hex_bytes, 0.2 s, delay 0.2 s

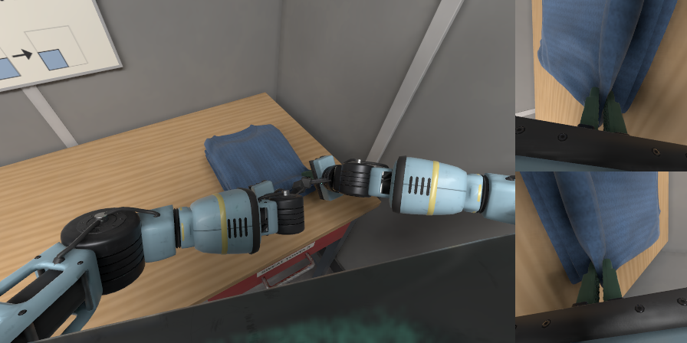R 150 557 482, -34 69 65, -31 -73 61, 7. L -10 559 397, -33 69 65, 31 73 -61, 8. Base. Head -12 48. Camera 1439, 0 74 67, 100 0 0

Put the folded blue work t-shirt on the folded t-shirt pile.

7FC7C58127CE80C80CF4180483980B821802800F4E800800800800800
